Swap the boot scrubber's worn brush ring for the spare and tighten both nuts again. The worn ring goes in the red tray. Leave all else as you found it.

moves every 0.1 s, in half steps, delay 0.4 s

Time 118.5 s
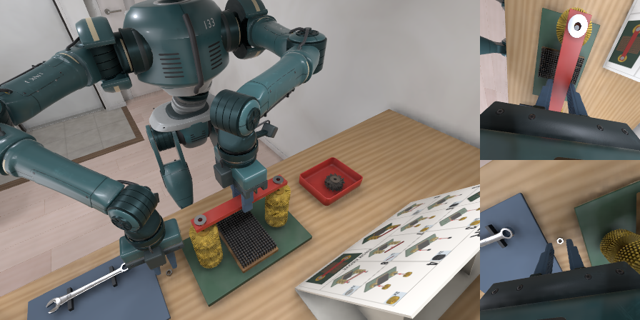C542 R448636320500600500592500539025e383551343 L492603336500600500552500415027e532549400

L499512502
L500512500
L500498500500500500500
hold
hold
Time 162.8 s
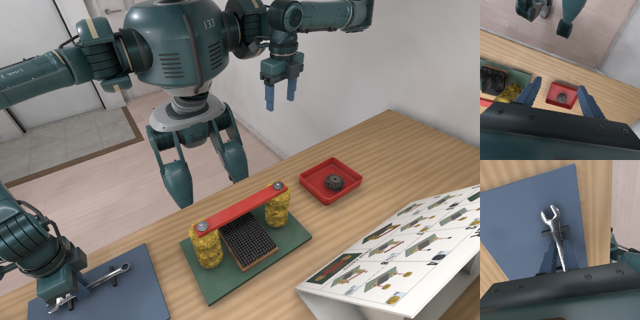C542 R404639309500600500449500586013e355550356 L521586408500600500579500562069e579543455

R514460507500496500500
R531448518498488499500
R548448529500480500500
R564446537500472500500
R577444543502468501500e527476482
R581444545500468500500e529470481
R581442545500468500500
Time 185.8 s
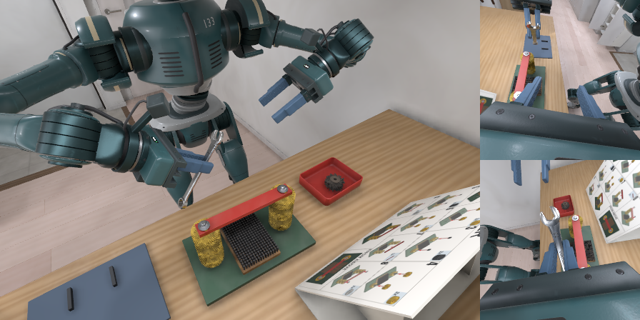C542 R476581336556573540558500419013e377547345 L511571377427567483478501598069e577563451

R461554427457486546500e547482495 L553508551499532430500e504420509
R469540445467490535500e536488495 L543504539497524447500e501434516
R483524467479492521500 L526502524498516468500e501464512
R495512484 Le500484504
hold
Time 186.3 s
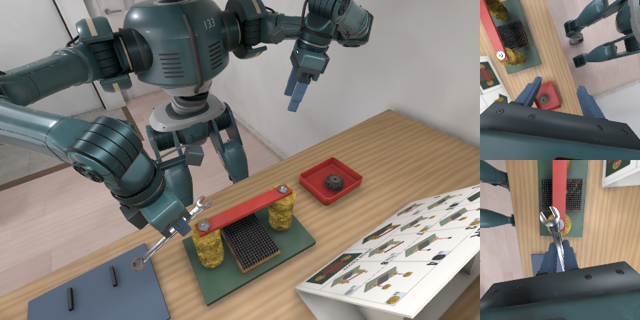C542 R464599316509599509568501427013e390541342 L526575394485599501510501600069e578546450

R500500500
hold
hold
hold
R501500498
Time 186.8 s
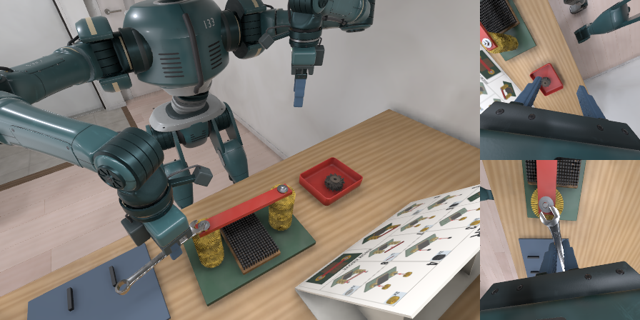C542 R462602311500600500571500429013e393540342 L530575397500600500517500599069e578541451

R504504497500496500500
R504508496
R504510496500496500500
R501512498
R500510500
R499506502
R501502503
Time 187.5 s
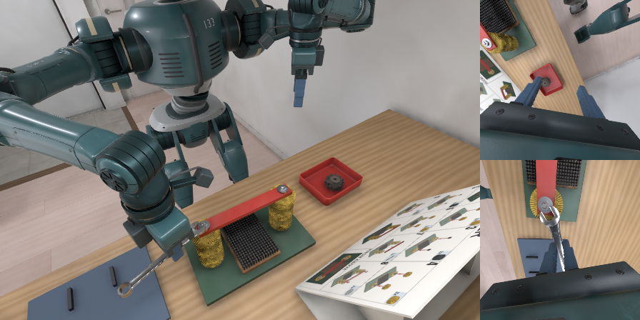C542 R462604311500600500572500431013e394541341 L530575397500600500517500599069e578541451

R503500504
R502498505
R501498507
R504500511500500500500
R504500511
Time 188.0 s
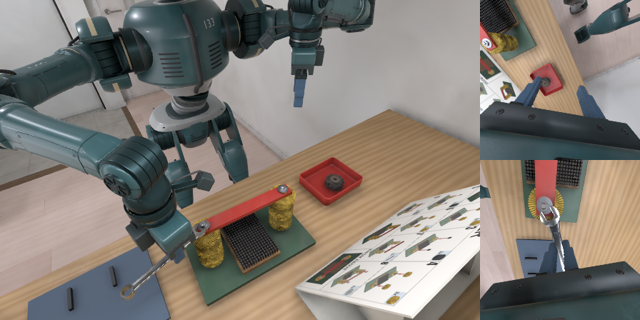C542 R462605311500600500572500431013e394541341 L530575397500600500517500599069e578541451

R505500512
R506498510
R505498507
hold
hold
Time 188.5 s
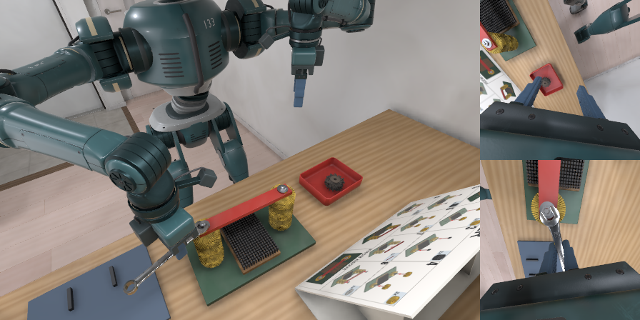C542 R463605313500600500572500431013e394541341 L530575397500600500517500599069e578541451

R495500506500514500500
R489500513500530500500
R488500516500538500500
R488500516501538498500
R489500517501538498500
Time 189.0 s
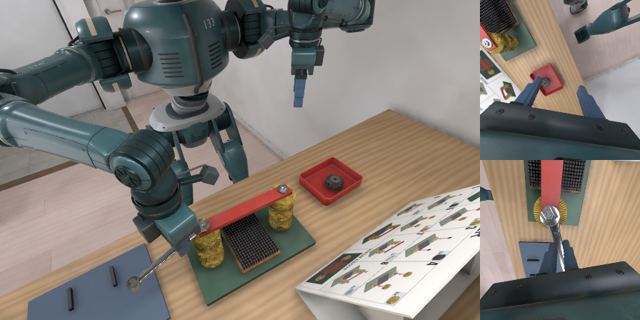C542 R464605314500600500570500428013e394541341 L530575397500600500517500599069e578541451

R490500520502538501500
R490500520502538501500
R492500521502538501500
R494500521500538500500
R494502521501538498500e492492503
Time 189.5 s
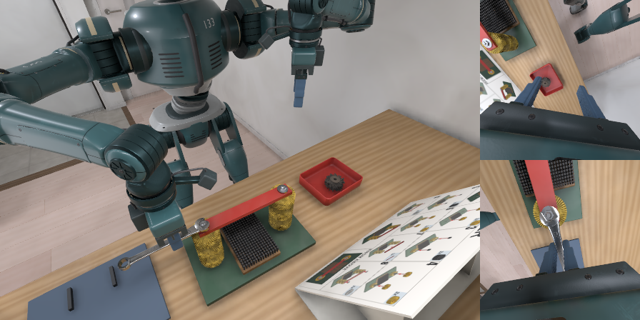C542 R461605318500600499543499410013e390541342 L529575397500600500517500599069e578541451

R496502522503538499500
R497502523503540499500 L502500501498500499500
R499500524502540501500
R499502524502540501500
R501502525503540499500 L499500502
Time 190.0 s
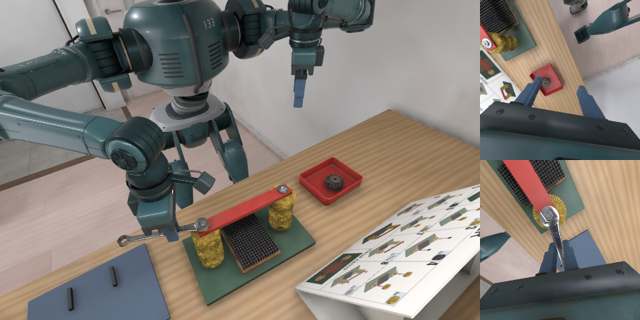C542 R459605323500600499511499401014e387539343 L530575397500600500517500599069e578541451

R503502526503540499500
R505502527503540499500
R506502528503538499500
R509502527503540499500
R509502527503540499500
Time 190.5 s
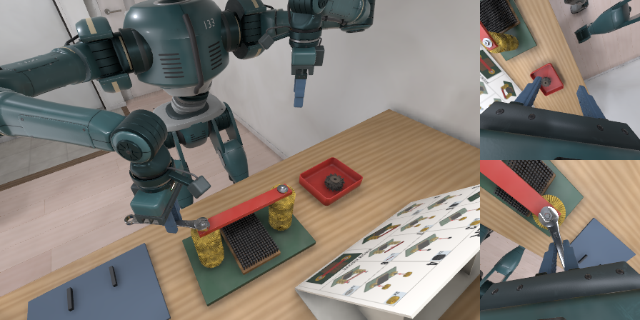C542 R459605327500600499477499403014e386539343 L530575397500600500517500599069e578541451

R511502528503540499500
R513502527503540499500e512492499
R515502528503538499500
R518502527504538497500
R521502526504540497500
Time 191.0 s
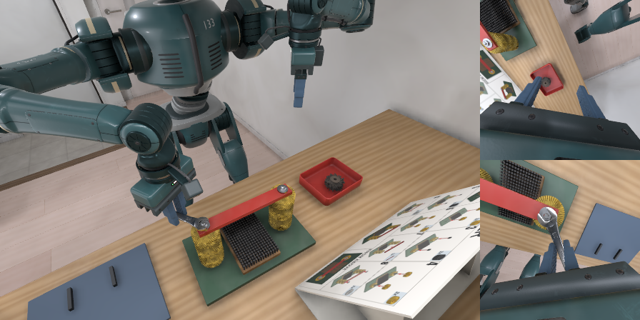C542 R460605332500600498446498416015e387538343 L529576397500600500517500599069e578541451

R521502526504538497500
R518502522504524497500
hold
hold
hold
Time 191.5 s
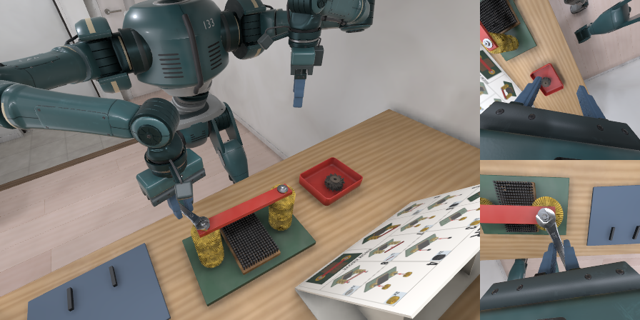C542 R462605335499600498424498435016e389537343 L529575397500600500517500599069e578541451

R508502511504492497500
R504502506504482497500
R501502503503480499500
R496502503503482499500
R485502508
R470498516
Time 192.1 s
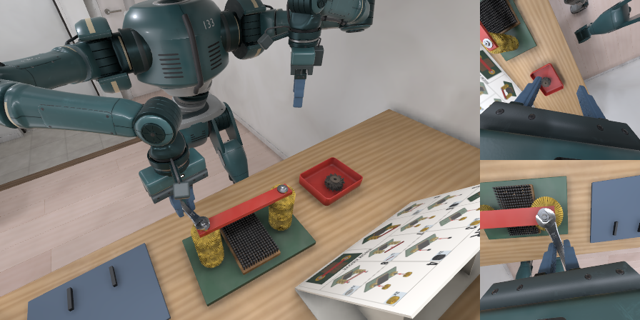C542 R463605335499600499423499437015e389537343 L529575397500600500517500599069e578541451

R455486513504510502500
R450474497500526500500
R436492475500552500500
R422518459500574500500e433508522
R412532452502584501500e434514525
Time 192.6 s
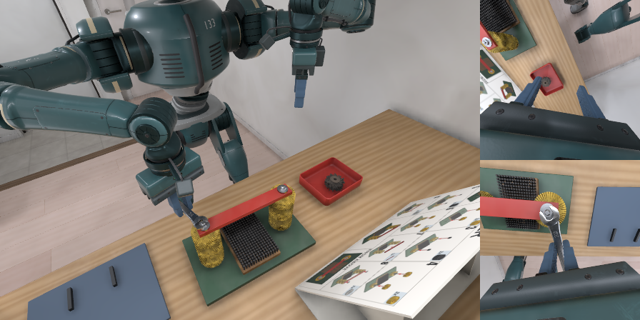C542 R459605337500600500429500430013e383537344 L530576397500600500517500599069e578541452

R412536452500586500500e437518527
R413538455500584500500e441520529
R413540455500582500500
R418544455499580502500
R419552457499580502500
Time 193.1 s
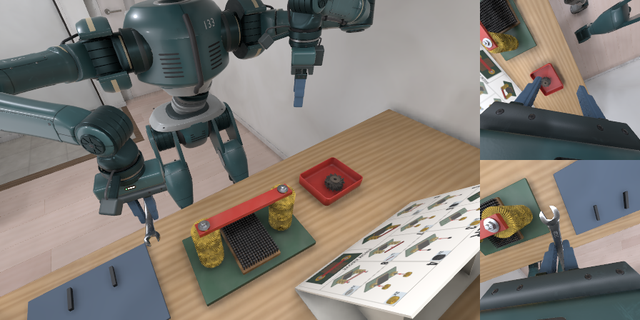C542 R440606329500600501402500480013e367540350 L529576397500600500517500599069e578542451

R424556460500574500500
R426564461500570500500
R435570465500562500500
R442572469497556501500
R460564478497538501500
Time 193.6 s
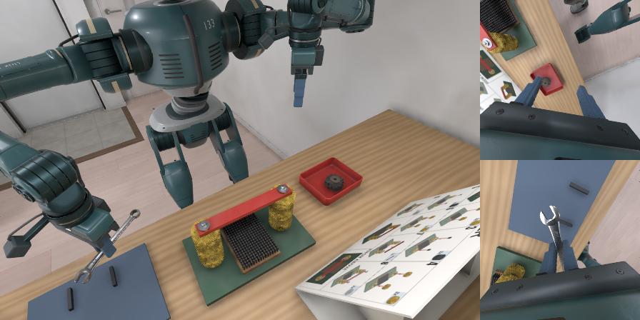C542 R418618317500600500415500552013e355546357 L530575397500600500517500599069e578542451

R479552488499518502500e508508493
R495534497500506500500e511504492
R500520500e508502493
R500510500
hold
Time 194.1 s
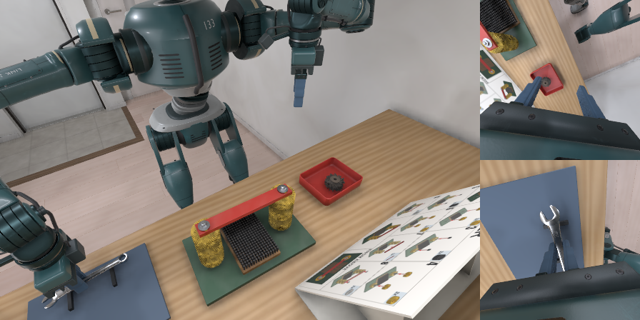C542 R404636309500600500448500585013e355551357 L530575397500600500517500599069e578541451

R500500500
hold
hold
R500500500500500500527
hold
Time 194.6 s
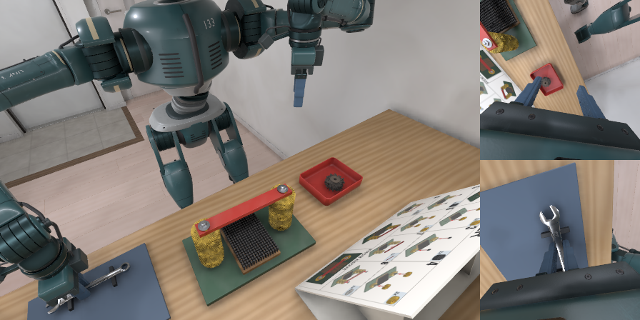C542 R403640309500600500449500586013e355551356 L530575397500600500517500599069e578541451

hold
hold
hold
hold
R500490500
R500472500
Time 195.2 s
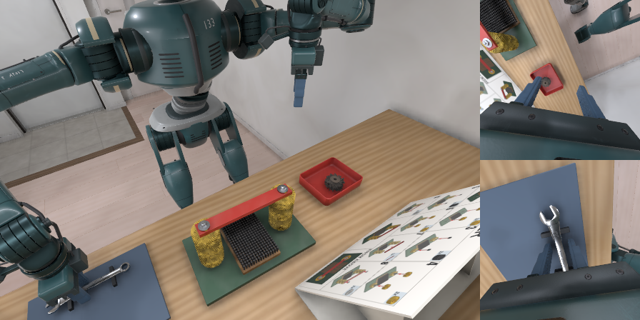C542 R403640309500600500449500586040e355551356 L530575397500600500517500599069e578541451

R501448503500500500530
R501426507
R502412510
R500406513
R501408516
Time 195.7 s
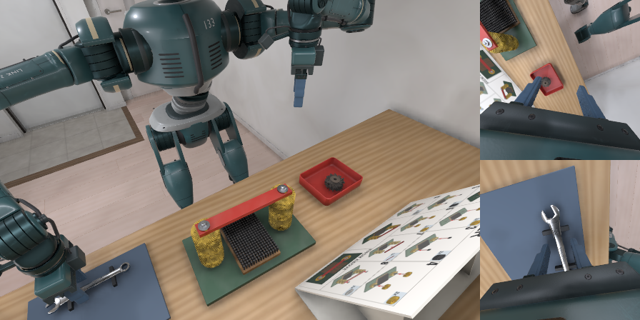C542 R403634309500600500449500586040e354549358 L530575397500600500517500599069e578541451

R501414516
R500426513
R501446512
R501466507
hold
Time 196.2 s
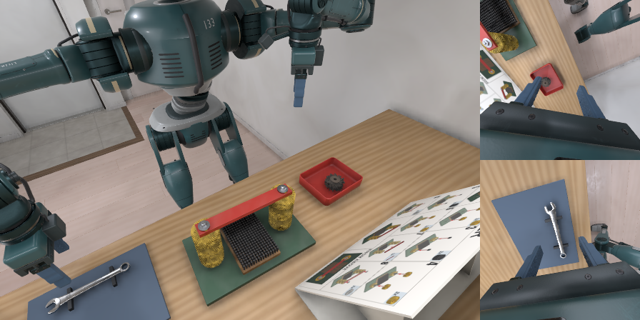C542 R403611313500600499449500586070e348546363 L530575397500600500517500599069e578541451

R500498500
hold
hold
hold
hold
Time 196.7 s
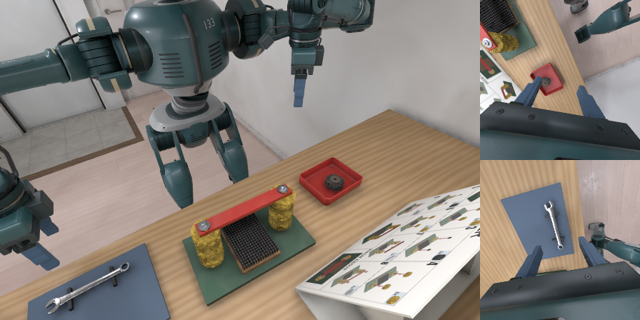C542 R404602314500600500449500586070e347545364 L530575397500600500517500599069e578541451

hold
hold
hold
hold
hold
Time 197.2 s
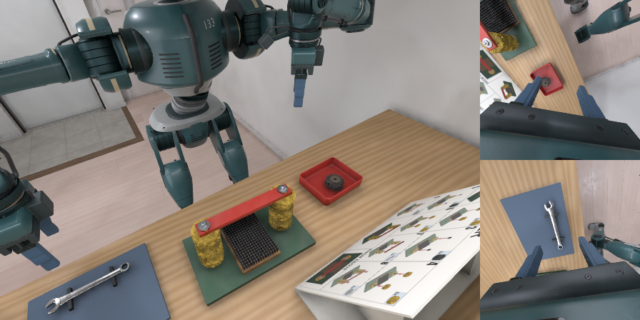C542 R403603314499600500449500586070e347545364 L530575397500600500517500599069e578541451

hold
hold
hold
hold
hold
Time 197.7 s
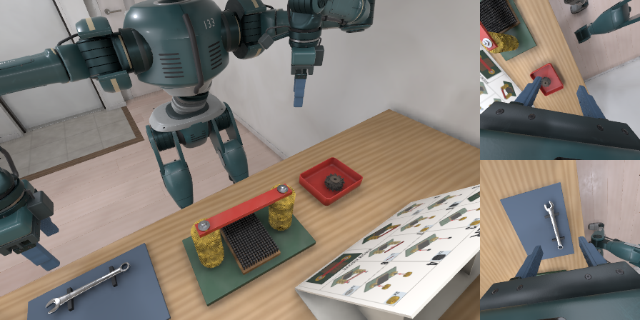C542 R403603314499600500449500586070e347545364 L530575397500600500517500599069e578541451

done
